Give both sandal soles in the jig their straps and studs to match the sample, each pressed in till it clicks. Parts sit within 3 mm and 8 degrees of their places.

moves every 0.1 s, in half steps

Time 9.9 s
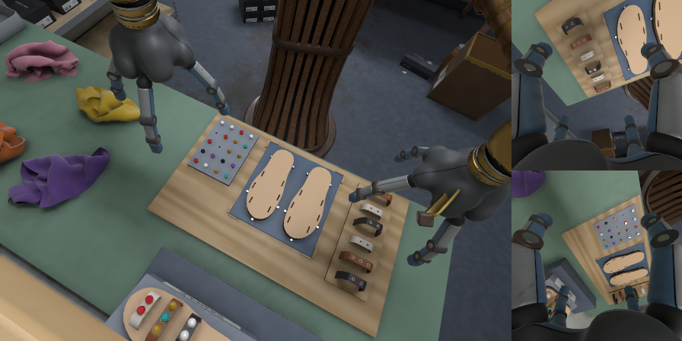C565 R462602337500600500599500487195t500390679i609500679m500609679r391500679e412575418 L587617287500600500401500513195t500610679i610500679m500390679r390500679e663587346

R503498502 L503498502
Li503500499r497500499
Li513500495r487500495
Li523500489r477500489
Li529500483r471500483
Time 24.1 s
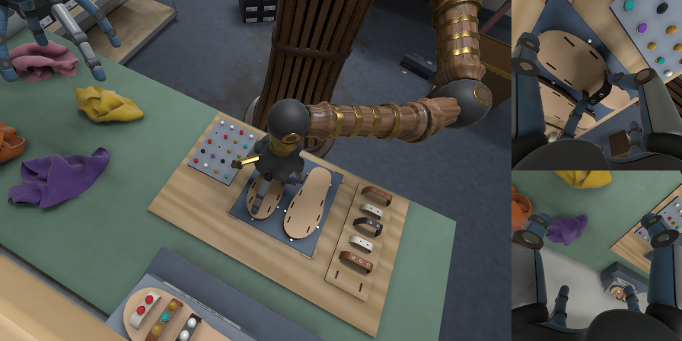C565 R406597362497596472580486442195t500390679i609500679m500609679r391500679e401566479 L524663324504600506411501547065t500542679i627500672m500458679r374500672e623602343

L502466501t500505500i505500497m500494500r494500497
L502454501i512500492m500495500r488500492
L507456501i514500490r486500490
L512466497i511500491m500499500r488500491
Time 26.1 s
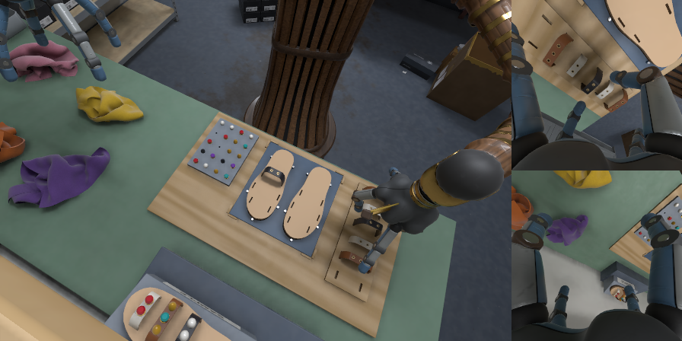C565 R406597362497596472580486442195t500390679i609500679m500609679r391500679e401566479 L591654289500600501412499547075t500547679i646500658m500452679r357500660e674598350

L532514485
L518520494e505506504
L507522498e499506502
L504518501e497506500
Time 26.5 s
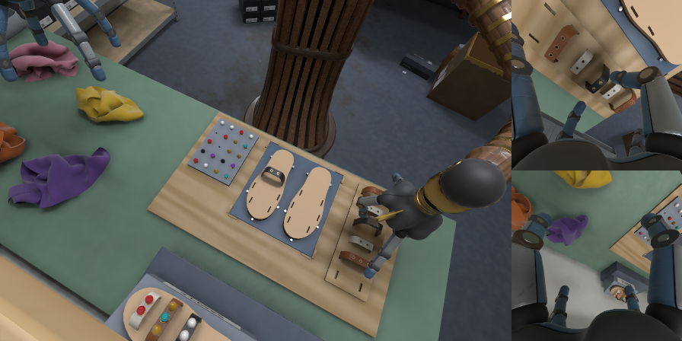C565 R406597362497596472580486442195t500390679i609500679m500609679r391500679e401566479 L594658287500600500412500547075t500547679i646500658m500452679r357500660e676599352

L502512504
L502506504
L502502501
hold
hold
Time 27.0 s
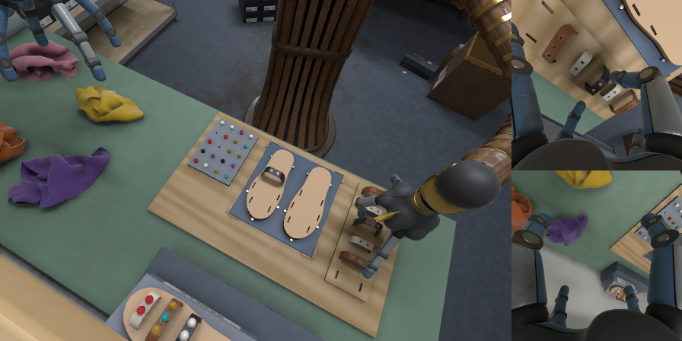C565 R406597362497596472580486442195t500390679i609500679m500609679r391500679e401566479 L594660287500600500411500547075t500547679i646500658m500452679r357500660e676600352

hold
L502508501
L502520501
L500528500
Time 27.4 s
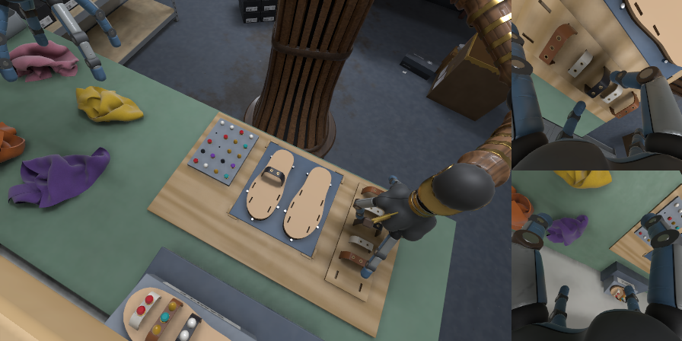C565 R406597362497596472580486442195t500390679i609500679m500609679r391500679e401566479 L594663287500600500411500546075t500547679i646500658m500452679r357500660e676602352

L500528500
L500524503
L502518504t500496500m500504500r497500497
L503510502t500494500m500507500
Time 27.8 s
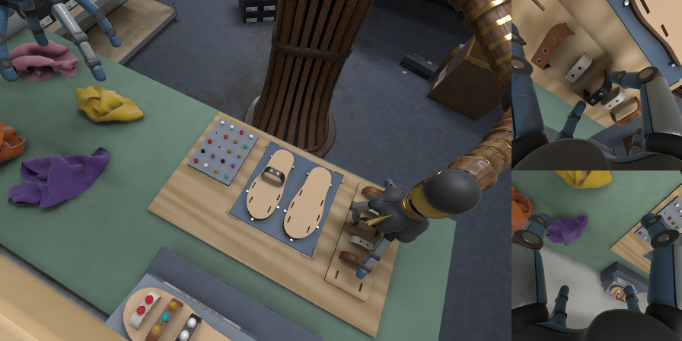C565 R406597362497596472580486442195t500390679i609500679m500609679r391500679e401566479 L594668287500600500411500546071t500545679i646500658m500454679r357500660e676605353

L503504502t500494500
L502502501t500494500m500507500r497500497
L502500501t500494500m500507500
Lt500498499m500504498r497500497
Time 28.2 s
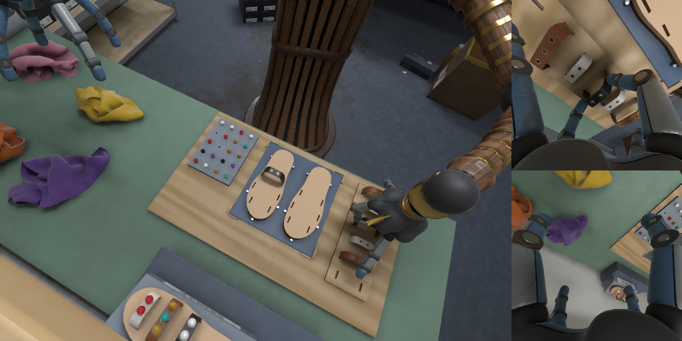C565 R406597362497596472580486442195t500390679i609500679m500609679r391500679e401566479 L594669287500600500411500547061t500540680i646500658m500459680r358500661e675605353

Li498500502m500504497r499500499
Lt500498498i496500503r500500499
Li496500503m500504499r500500499
L502496501t500496499i497500502m500505499r499500499
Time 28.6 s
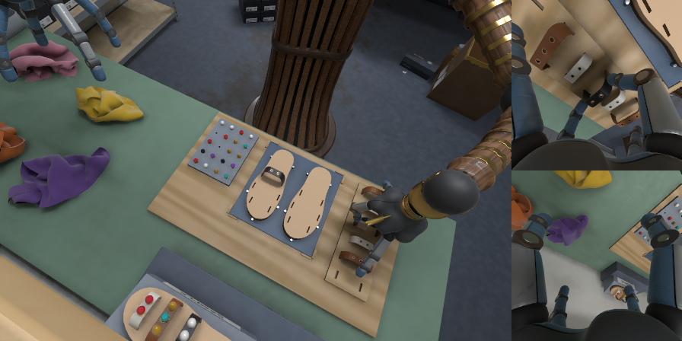C565 R406597362497596472580486442195t500390679i609500679m500609679r391500679e401566479 L594669287500600500411500547061t500540679i642500661m500459679r362500665e676605353

L502488501i493500506m500506498r499500499
L502478501t500496499i492500506m501507498r500500499e499482494
L503464502t500495498i492500506r501500500
L503452502i496500503
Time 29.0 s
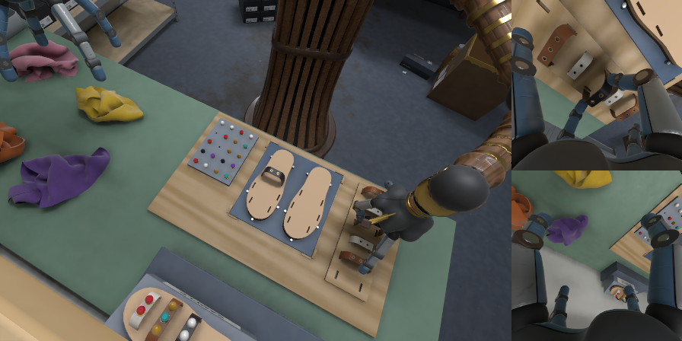C565 R406597362497596472580486442195t500390679i609500679m500609679r391500679e401566479 L594663287500600500412500547060t500540679i633500668m500460679r368500669e676602352

L499450504i495500503m500506498r498500498
L492456507
L479472514
L463488521i497500502m499507498r495500496e476492488
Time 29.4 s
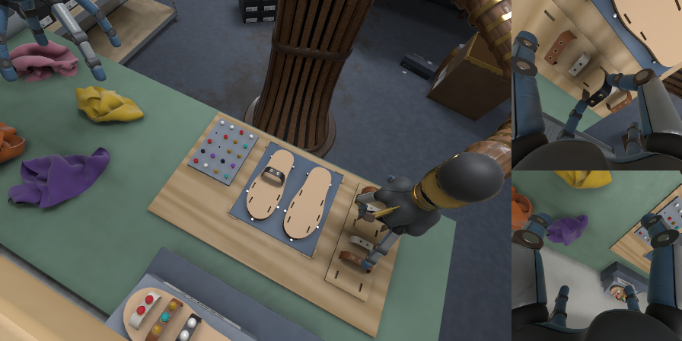C565 R406597362497596472580486442195t500390679i609500679m500609679r391500679e401566479 L590655289500600500411500546060t500540679i629500670m500459679r371500671e675599351

L444496532e467498487
L433498539e458504485
L428500542e454504484
L427498544e451504484
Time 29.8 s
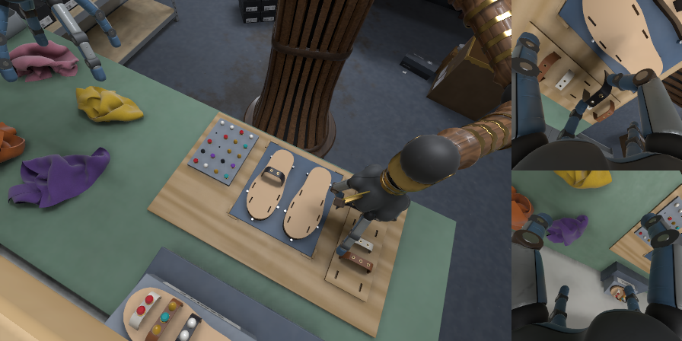C565 R406597362497596472580486442195t500390679i609500679m500609679r391500679e401566479 L575655298500600500411500546060t500539679i627500672m499459679r371500671e667599348

L427498544e446506485
L428500542e449506487
L433500539e450504488
L441498535e452504490
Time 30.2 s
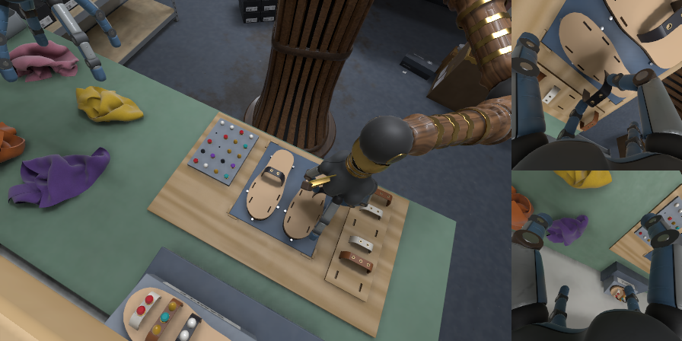C565 R406597362497596472580486442195t500390679i609500679m500609679r391500679e401566479 L559655306500600500411500546060t500539679i627500672m499459679r371500671e657600345

L458498528e462502493
L473502517
L488502508
L498504506
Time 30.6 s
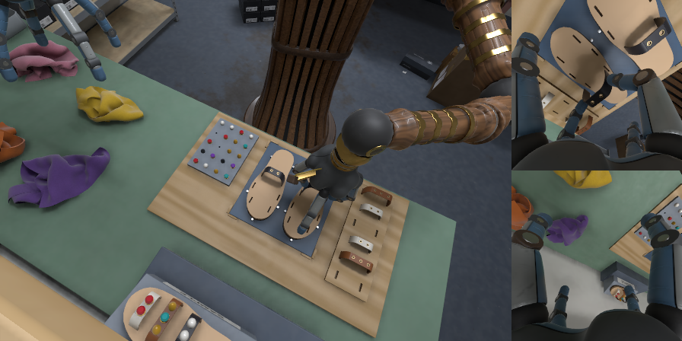C565 R406597362497596472580486442195t500390679i609500679m500609679r391500679e401566479 L553656309500600500411500546060t500539679i627500672m499459679r371500671e651600344

L503504502
hold
L502500501
hold
L502500501
hold
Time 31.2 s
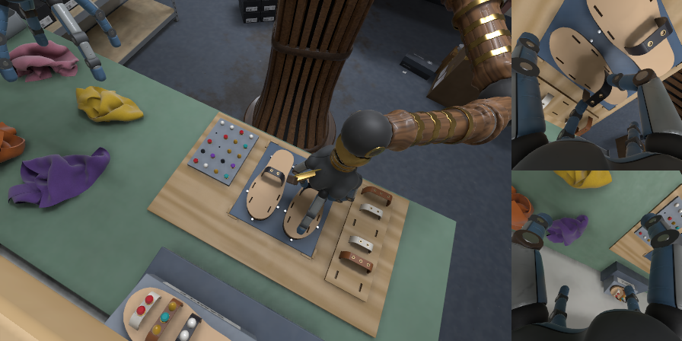C565 R406597362497596472580486442195t500390679i609500679m500609679r391500679e401566479 L553657309500600500411500547060t500539679i627500672m499459679r371500671e651601344

hold
L503498502
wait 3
L502504501
L502508501
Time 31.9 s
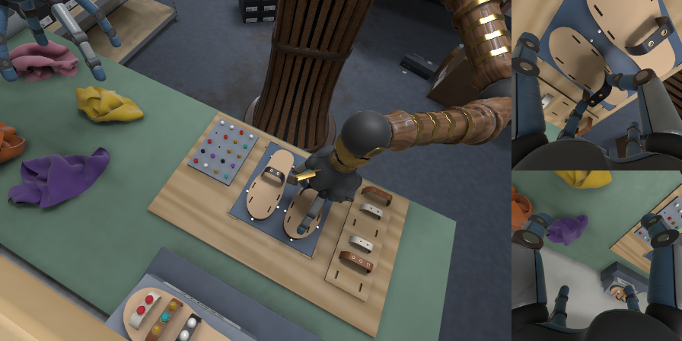C565 R406597362497596472580486442195t500390679i609500679m500609679r391500679e401566479 L553657309500600500411500547060t500539679i627500672m499459679r371500671e651601344

L502510501502500501500
L502508501
L502508501
L502510501
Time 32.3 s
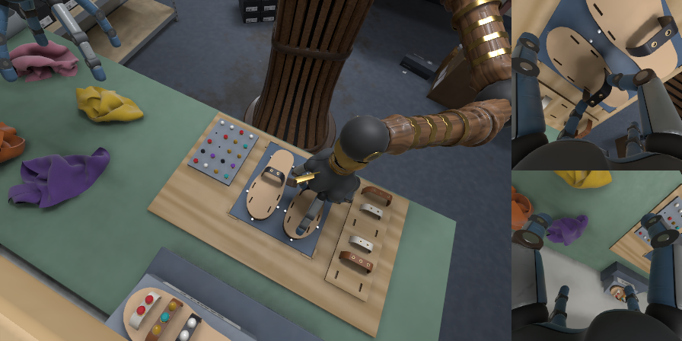C565 R406597362497596472580486442195t500390679i609500679m500609679r391500679e401566479 L553659309500600501411499546060t500539679i627500672m499459679r371500671e651602345

L502510501
L502508501
L502506501
L502506501
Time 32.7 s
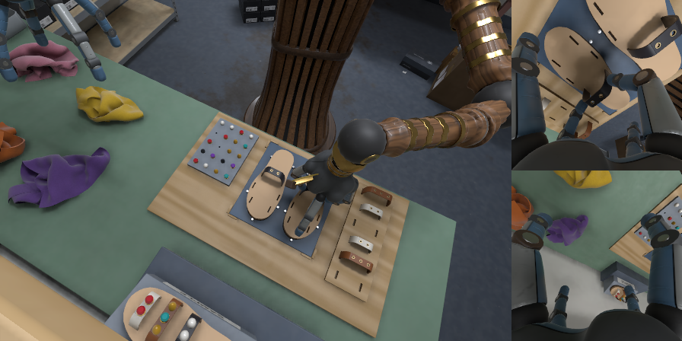C565 R406597362497596472580486442195t500390679i609500679m500609679r391500679e401566479 L553662309499600501411499546060t500539679i627500672m499459679r371500671e651604345

L503508502
L503508502
L502506501
L502506501
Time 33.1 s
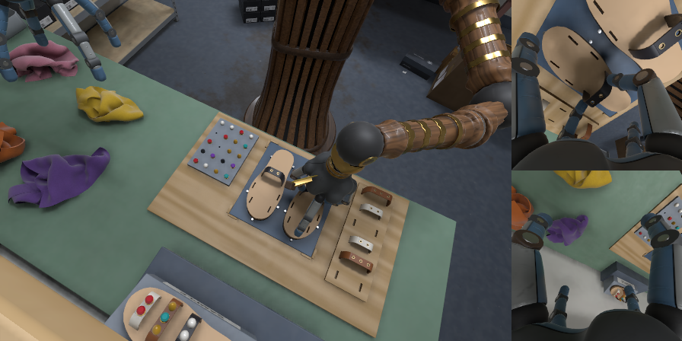C565 R406597362497596472580486442195t500390679i609500679m500609679r391500679e401566479 L553664309499600501411499546060t500539679i627500672m499459679r371500671e651605345

L503508502e498498499
L503506502
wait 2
L502500501t500496499m501506498r495500496
L502498501t500498499m500502499r498500499
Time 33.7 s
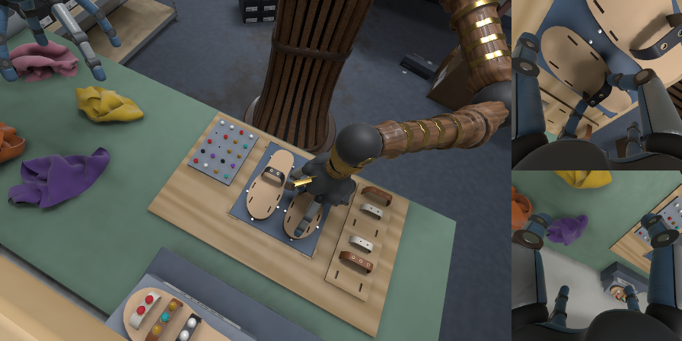C565 R406597362497596472580486442195t500390679i609500679m500609679r391500679e401566479 L553665309500600501411499546060t500540679i627500672m500460679r371500671e651605345

L502496501t500501500m500499500r499500500
L503494502t500501500m500499500
L503488502t500502500m500498500
L502480501t500500499m500499500r501500501
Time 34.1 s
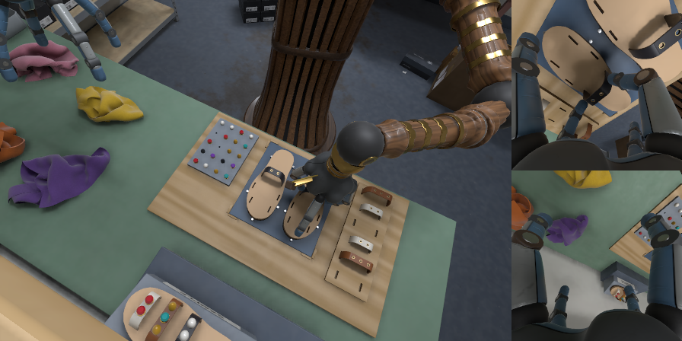C565 R406597362497596472580486442195t500390679i609500679m500609679r391500679e401566479 L553663309499600501411499546064t500542679i627500672m499458679r371500671e651604345

L500466503t500502500i503500498m500497500r498500499
L502456501t500508500i511500493m500492500r490500493
L504456498t500513501i514500490m500487500r487500490
L508464493t500511500i513500490
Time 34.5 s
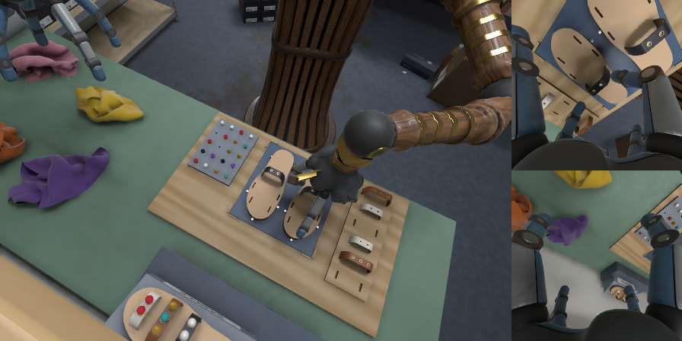C565 R406597362497596472580486442195t500390679i609500679m500609679r391500679e401566479 L553654309499600501412499547083t500551679i638500664m499449679r362500665e651601344

L517478478i506500495r491500492e501480496
L528492461i508500493r495500496e507484498
L538498443i505500496r495500496e510490500
L544500433i505500496r495500496e506490499
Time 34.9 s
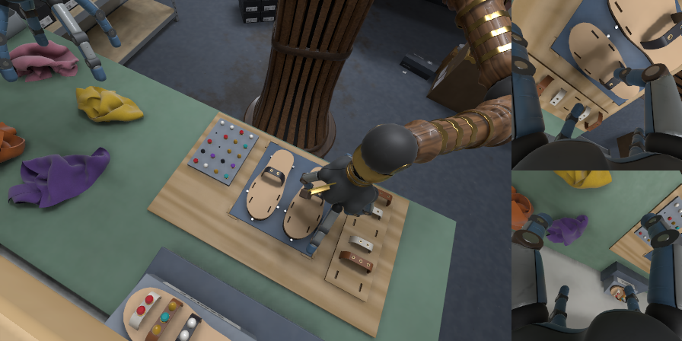C565 R406597362497596472580486442195t500390679i609500679m500609679r391500679e401566479 L560653298499600501412499547091t500555679i644500660m499445679r357500660e653597344

L549498426e504486498
L550498425r498500498e501488498
L550498425497500500500i502500498m501500500e498484496
L550498425r499500499
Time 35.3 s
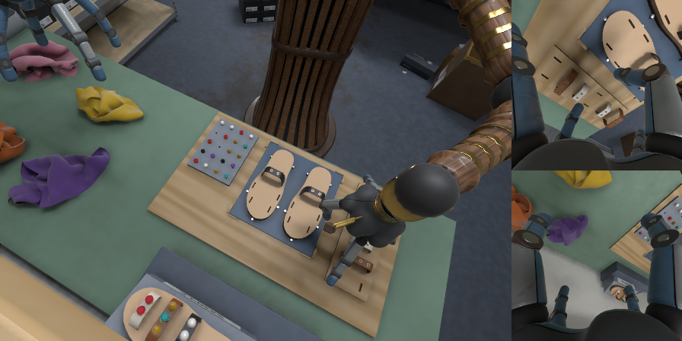C565 R406597362497596472580486442195t500390679i609500679m500609679r391500679e401566479 L570653281499600501412499547091t500555679i644500659m500445679r355500658e654594343

L550498425
L547502428
L540508440
L531516455
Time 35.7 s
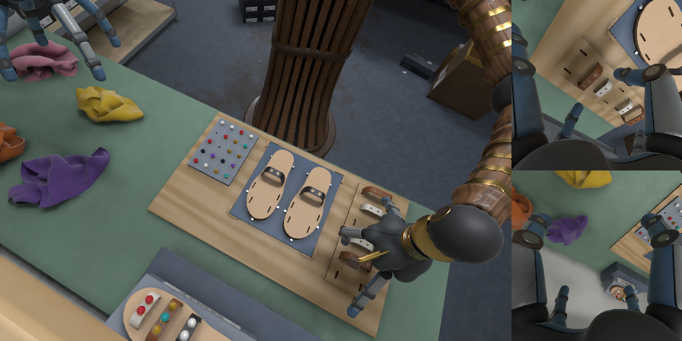C565 R406597362497596472580486442195t500390679i609500679m500609679r391500679e401566479 L580654266499600501412498547091t500555679i644500659m500445679r354500658e652592342

L518526474
L509534489e488506498
L504534498e492512501
L504528501e492514501
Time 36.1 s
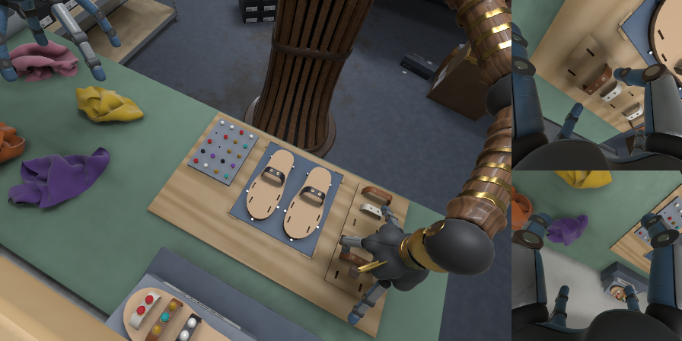C565 R406597362497596472580486442195t500390679i609500679m500609679r391500679e401566479 L581662263499600501412499547091t500555679i644500659m500445679r354500658e650594342

L502518501
L502508501
hold
L502498504
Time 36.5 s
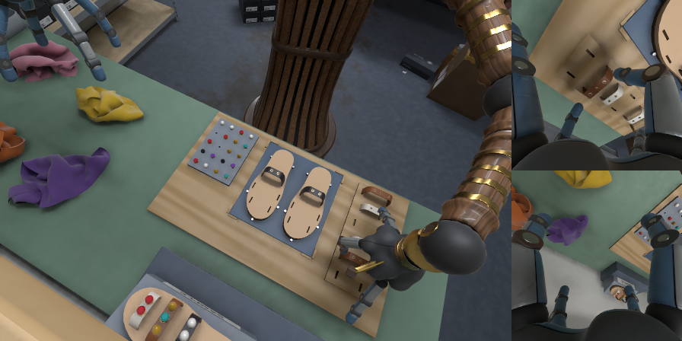C565 R406597362497596472580486442195t500390679i609500679m500609679r391500679e401566479 L581664263499600500412499547091t500555679i644500659m500445679r354500658e650595343

hold
hold
L502508501
L502518501
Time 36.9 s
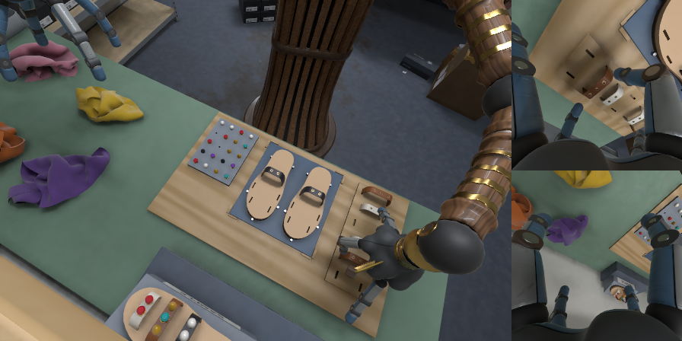C565 R406597362497596472580486442195t500390679i609500679m500609679r391500679e401566479 L581665263499600500412499547091t500555679i644500659m500445679r354500658e650596343

L500524503
L502526504
L502522504
L502516501t500498500i502500498m500504500
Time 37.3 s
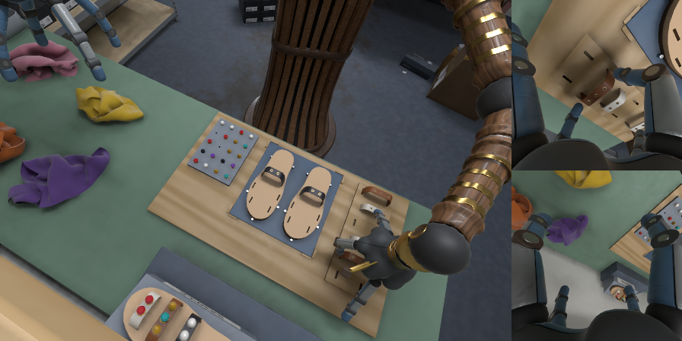C565 R406597362497596472580486442195t500390679i609500679m500609679r391500679e401566479 L581670263499600500412499547091t500555679i644500659m500445679r354500658e650599343

L502508501t500495500m500506500
hold
L503500502t500495500m500506500
Lt500495500m500506500
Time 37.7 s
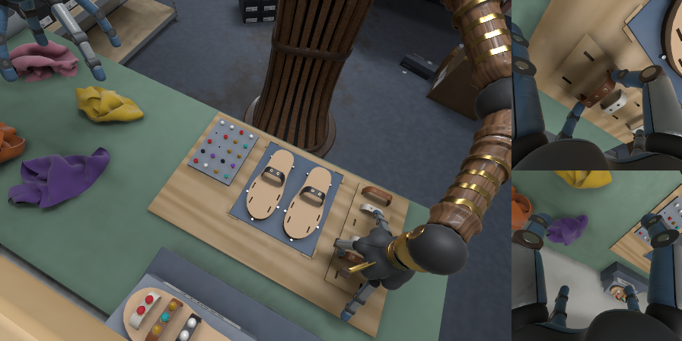C565 R406597362497596472580486442195t500390679i609500679m500609679r391500679e401566479 L581671263499600500412499547079t500550679i643500660m500451679r354500658e649599343

Lt500495500m500506500
Lt500498500i502500498m500504499r501500501
Lt500499499i500500499r504500504
Li499500501r505500504
L500498503t500497499m500505498
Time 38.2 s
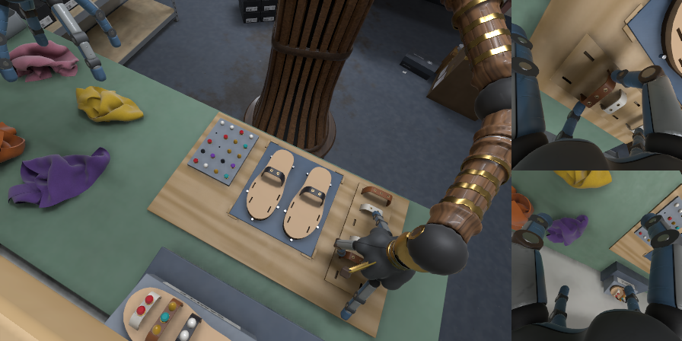C565 R406597362497596472580486442195t500390679i609500679m500609679r391500679e401566479 L581671263499600500412499547078t500550679i640500663m500452679r359500662e649599343

L500490503t500496499i499500500m500505498r505500504
L502478501t500495499i497500502m500506498r508500506
L503462502i496500503r508500506
L502450504i492500506r507500505
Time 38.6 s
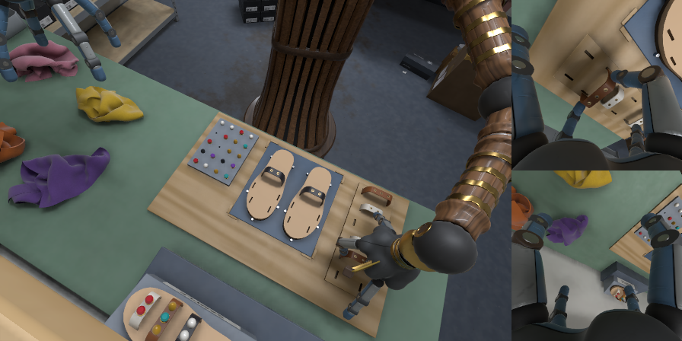C565 R406597362497596472580486442195t500390679i609500679m500609679r391500679e401566479 L581666263499600500412499547077t500549679i637500665m500453679r366500667e650598343

L499448504r506500504e493470492
L493456509
L478472521
L458488536i498500501r503500501
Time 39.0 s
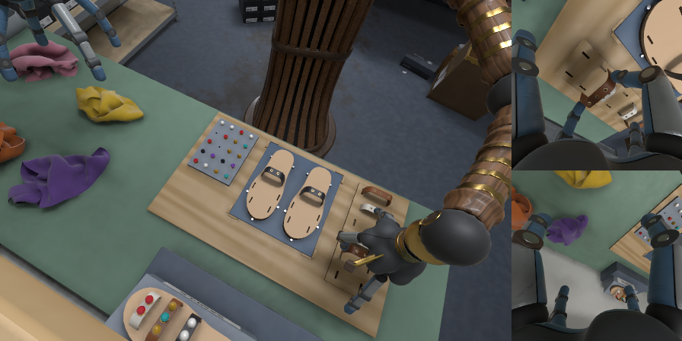C565 R406597362497596472580486442195t500390679i609500679m500609679r391500679e401566479 L577658267499600500411499547077t500549679i631500669m500453679r371500670e650593342

L442496551
L429498561e474504497
L421498567i498500501r501500501
L419498569
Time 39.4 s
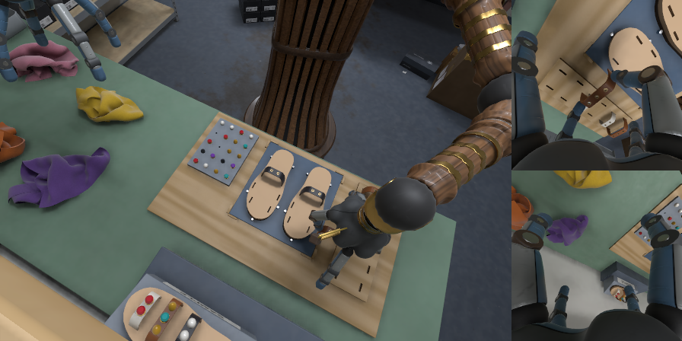C565 R406597362497596472580486442195t500390679i609500679m500609679r391500679e401566479 L561658280500600500411500546077t500549679i629500671m500453679r373500671e646595342

L419498569i497500501
L419500569e451506497
L419500569e448502497
L421498567e447504499
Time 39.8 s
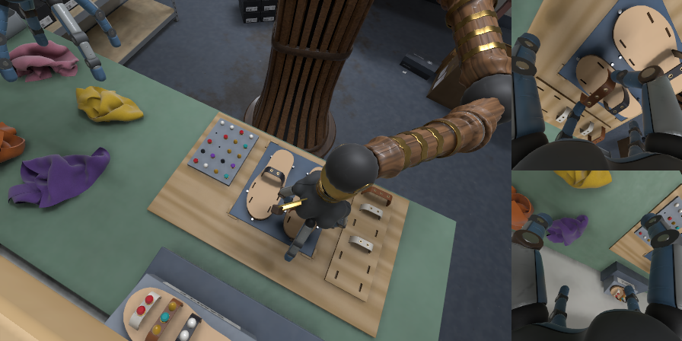C565 R406597362497596472580486442195t500390679i609500679m500609679r391500679e401566479 L542658295500600500411500547077t500549679i626500671m500453679r374500672e637596342

L419498569e443508501
L421498567e442506502
L426498564e443504503
L435498556e445504505
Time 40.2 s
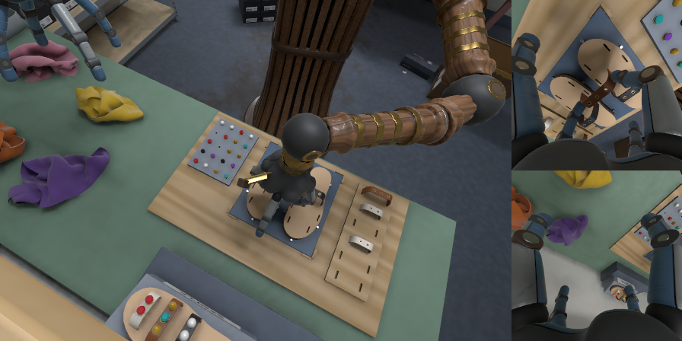C565 R406597362497596472580486442195t500390679i609500679m500609679r391500679e401566479 L525658309500600500411500546077t500549679i626500671m500453679r374500672e625597342

L453500539e458504505
L472500526e472502503
L487502513
L499502504500500503500
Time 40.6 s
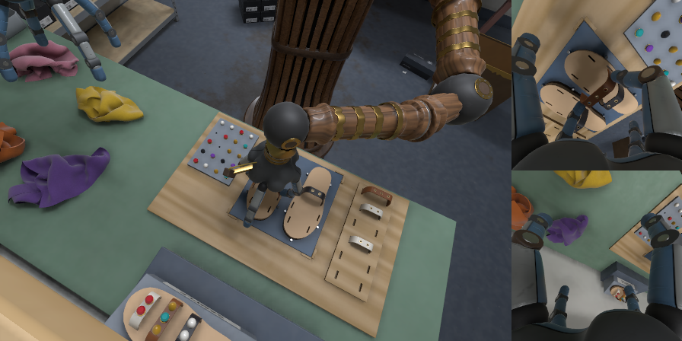C565 R406597362497596472580486442195t500390679i609500679m500609679r391500679e401566479 L519658314500600500411500547077t500549679i626500671m500453679r374500672e619598342

L503502502
L503502502
hold
L502500501
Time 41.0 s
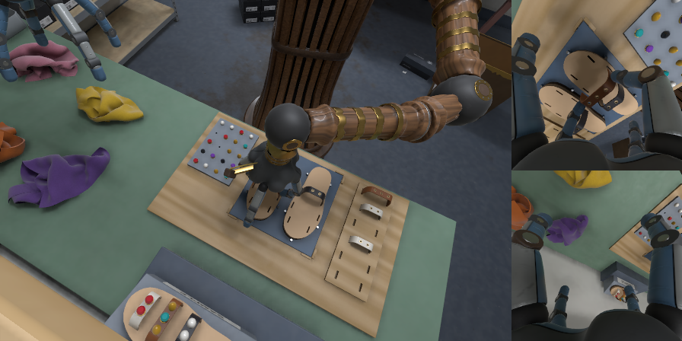C565 R406597362497596472580486442195t500390679i609500679m500609679r391500679e401566479 L519659314499600500411499547077t500549679i626500671m500453679r374500672e620599342

hold
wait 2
L504500501
L504504501
L503508502
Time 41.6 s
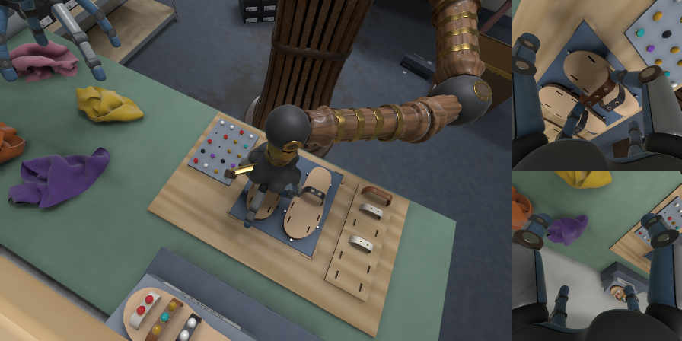C565 R406597362497596472580486442195t500390679i609500679m500609679r391500679e401566479 L519660314499600500412499547077t500549679i626500671m500453679r374500672e620599342

L502510501
L502510501
L503510502
L503510502
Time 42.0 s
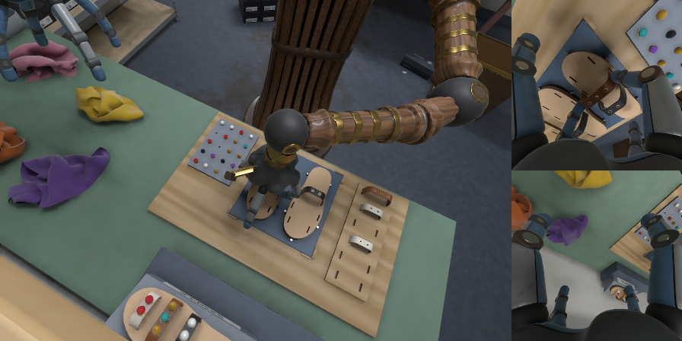C565 R406597362497596472580486442195t500390679i609500679m500609679r391500679e401566479 L519663314499600500412499547077t500549679i626500671m500453679r374500672e620601343

L503508502
L502506501
L502506501
L502506501
